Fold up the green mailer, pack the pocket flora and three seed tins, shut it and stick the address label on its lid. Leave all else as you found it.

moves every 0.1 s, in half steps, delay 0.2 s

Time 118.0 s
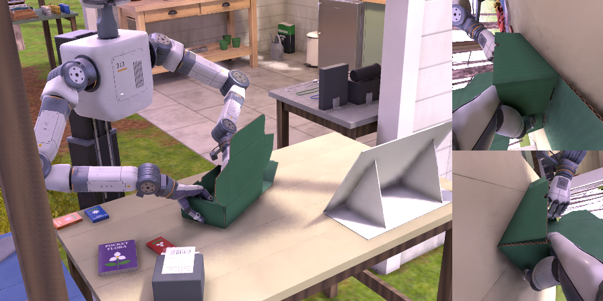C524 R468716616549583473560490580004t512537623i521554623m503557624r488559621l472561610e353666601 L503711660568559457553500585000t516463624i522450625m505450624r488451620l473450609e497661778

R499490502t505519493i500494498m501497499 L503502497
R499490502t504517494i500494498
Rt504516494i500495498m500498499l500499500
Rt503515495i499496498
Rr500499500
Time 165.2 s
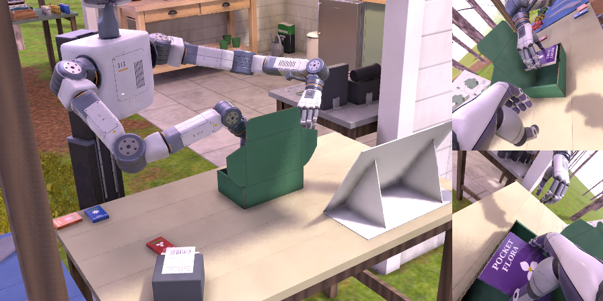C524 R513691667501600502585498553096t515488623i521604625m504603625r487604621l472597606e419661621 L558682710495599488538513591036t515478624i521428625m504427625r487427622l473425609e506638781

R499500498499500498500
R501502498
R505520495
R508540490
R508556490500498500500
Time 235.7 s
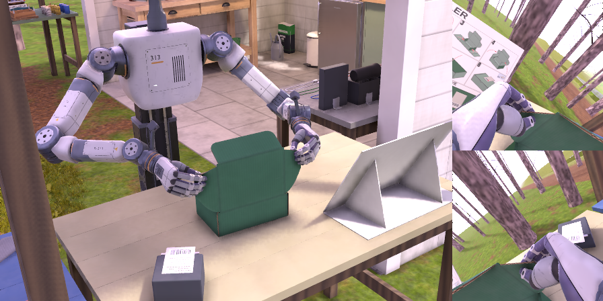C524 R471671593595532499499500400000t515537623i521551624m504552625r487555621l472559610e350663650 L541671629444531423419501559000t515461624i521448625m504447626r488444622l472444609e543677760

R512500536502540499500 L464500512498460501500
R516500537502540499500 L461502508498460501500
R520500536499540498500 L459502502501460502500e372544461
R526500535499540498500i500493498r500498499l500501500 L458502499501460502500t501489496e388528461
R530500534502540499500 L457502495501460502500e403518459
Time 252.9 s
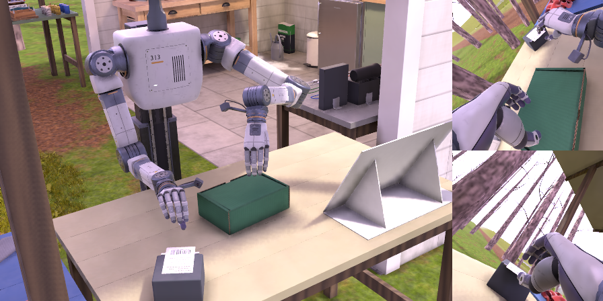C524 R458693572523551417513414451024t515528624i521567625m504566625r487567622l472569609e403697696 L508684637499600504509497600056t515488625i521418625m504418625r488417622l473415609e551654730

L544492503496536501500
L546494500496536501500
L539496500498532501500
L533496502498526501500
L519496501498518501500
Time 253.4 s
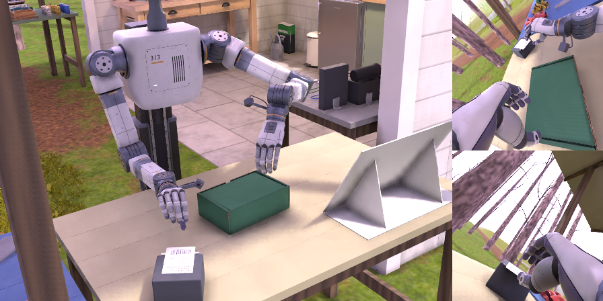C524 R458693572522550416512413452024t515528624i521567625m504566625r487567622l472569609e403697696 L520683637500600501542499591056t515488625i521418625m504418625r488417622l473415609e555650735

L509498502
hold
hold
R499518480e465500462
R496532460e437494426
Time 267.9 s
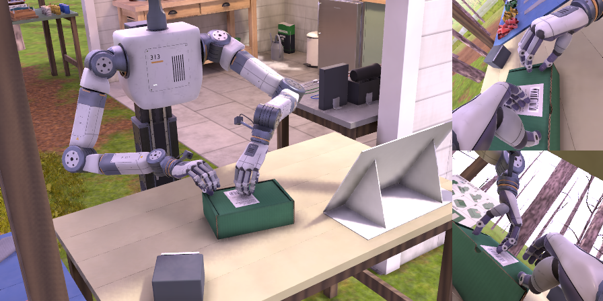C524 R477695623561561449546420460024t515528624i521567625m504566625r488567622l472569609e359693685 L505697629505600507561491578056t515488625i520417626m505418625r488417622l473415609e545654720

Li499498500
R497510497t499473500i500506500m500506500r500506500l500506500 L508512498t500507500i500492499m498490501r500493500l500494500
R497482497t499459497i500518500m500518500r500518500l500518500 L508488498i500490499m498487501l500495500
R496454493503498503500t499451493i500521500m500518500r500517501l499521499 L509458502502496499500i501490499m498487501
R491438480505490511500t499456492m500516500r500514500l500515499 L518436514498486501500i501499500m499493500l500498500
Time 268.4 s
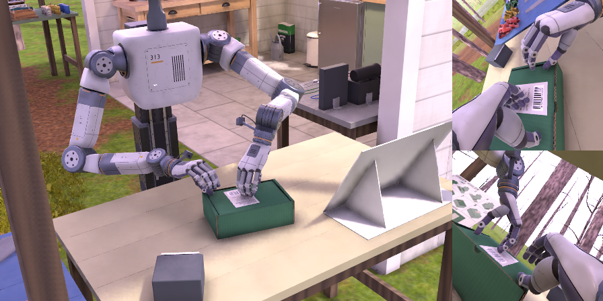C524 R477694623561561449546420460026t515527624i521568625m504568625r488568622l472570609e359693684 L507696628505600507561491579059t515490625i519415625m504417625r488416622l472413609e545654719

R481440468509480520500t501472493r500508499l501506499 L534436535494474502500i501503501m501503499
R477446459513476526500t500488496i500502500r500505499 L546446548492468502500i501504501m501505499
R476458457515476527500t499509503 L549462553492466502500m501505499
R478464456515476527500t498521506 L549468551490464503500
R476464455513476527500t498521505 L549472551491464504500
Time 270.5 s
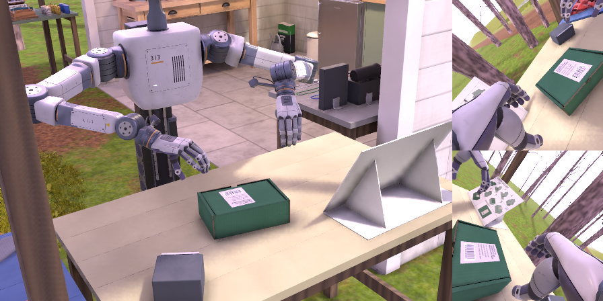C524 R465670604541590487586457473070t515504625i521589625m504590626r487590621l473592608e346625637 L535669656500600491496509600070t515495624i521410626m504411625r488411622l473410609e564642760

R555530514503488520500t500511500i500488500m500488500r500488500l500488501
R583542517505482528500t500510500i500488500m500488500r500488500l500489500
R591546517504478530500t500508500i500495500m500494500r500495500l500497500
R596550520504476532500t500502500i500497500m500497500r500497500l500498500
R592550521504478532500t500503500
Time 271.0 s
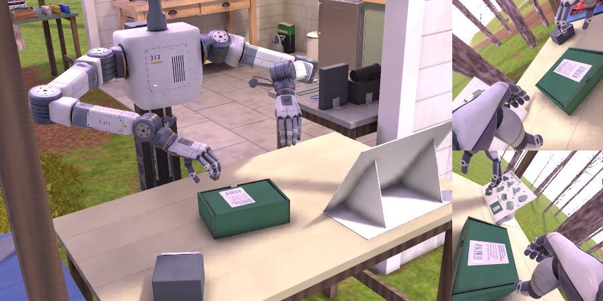C524 R477676606529596493593471480048t515514625i521577625m504577626r487578621l473579609e358624632 L535669656500600491496508600070t515495624i521410626m504411625r488411622l473410609e564642760

R586554519504480530500i500498500m500498500
R577560517503482526500t500507499i500496499m500497499
R549560512502490516500t500501500i501500500m500500499
R518554504i500501500m500501500
R499546498e510522506
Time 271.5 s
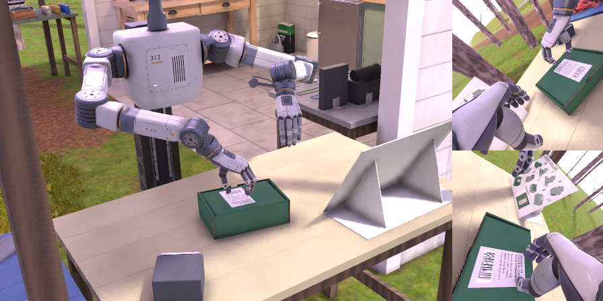C524 R496689611505600500600495496040t515519625i521574625m504575625r488576621l473578609e392628630 L535670656500600492496508600070t515495624i521410626m504411625r488411622l473410609e564642760

R498536499i500501500e505512503
R498524501
hold
R499524498
hold
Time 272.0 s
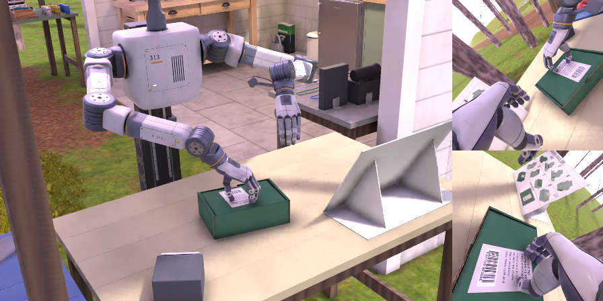C524 R499697612503600500600497498042t514519624i521575625m504576625r488576621l473578609e397632631 L534669657500600491496509600070t515495624i521410626m504411625r488411622l473410609e564642760

hold
hold
R498492499t501494500i500507500m501507500r500506500l500506500
R494458500t501479500i500518500m501519500r500517500l500516498
R477426498500506494500t501478499i500518500m501522499r500517500l500516498
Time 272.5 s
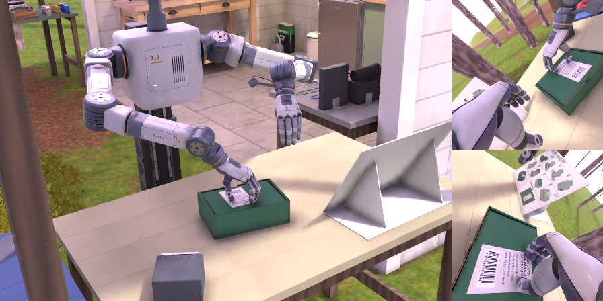C524 R499697612502600500600498498042t514518624i521575625m504576625r488576621l473578609e397631631 L535669657500600491496509600070t515495624i521410626m504411625r488411622l473410609e564642760

R448414499498514494500t500488500i500511500m500512500r500512500
R416430501498522492500m499502500l500503499e400448489
R399450502497526490500e382454498 Le500498500
R392466499499528490500t500501500e378468507
R390470500499530490500e376478516
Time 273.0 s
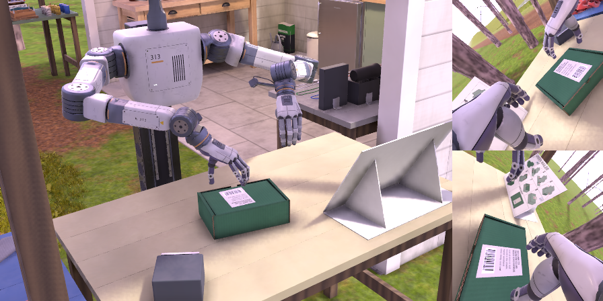C524 R487681612506600498599493487081t515498625i521594625m504595625r487595622l473595607e383622629 L535669657500600491496509600070t515495624i521410626m504411625r488411622l473410609e564642760

R395464501499528490500
R395468503498528492500
R409470501498524494500
R430478500498518494500
R458488499501510498500
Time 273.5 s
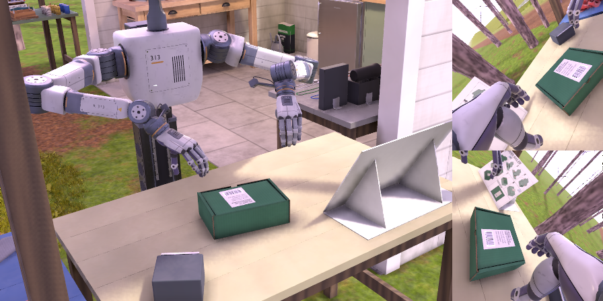C524 R462673612514599494592485464080t515499624i521594625m504594625r487595622l472596607e352616634 L535670656500600491496509600070t515495624i521410626m504411625r488411622l473410609e564642760

R485498500502504499500
hold
hold
hold
hold
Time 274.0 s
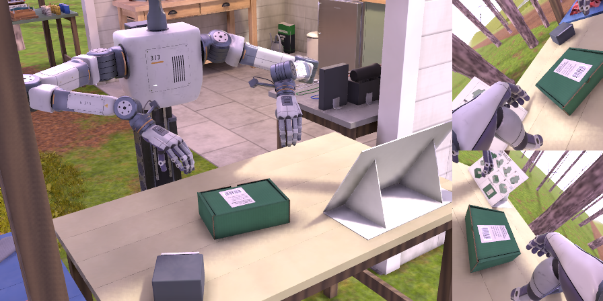C524 R452670612516598493588482456080t515499624i521594625m504594625r487595622l472596607e342616638 L535670656500600491496509600070t515495624i521410626m504411625r488411622l473410609e564642760

hold
R499500498
hold
hold
hold
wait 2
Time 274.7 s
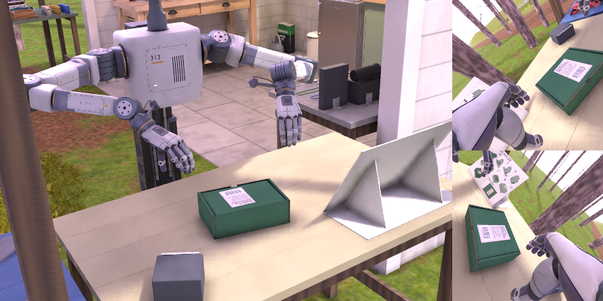C524 R452670611516598493588482457080t515499624i521594625m504594625r487595622l472596607e342616638 L535670656500600491496509600070t515495624i521410626m504411625r488411622l473410609e564642760

hold
hold
hold
hold
hold
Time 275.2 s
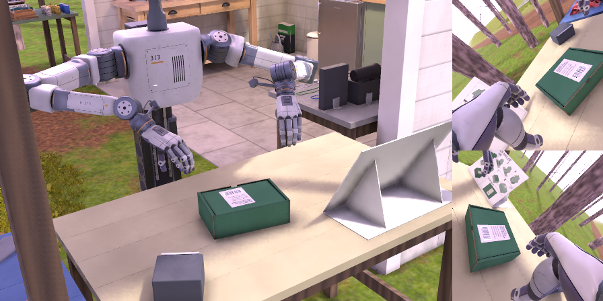C524 R452670611516598493588482457080t515499624i521594625m504594625r487595622l472596607e342616638 L535670656500600491496509600070t515495624i521410626m504411625r488411622l473410609e564642760

done
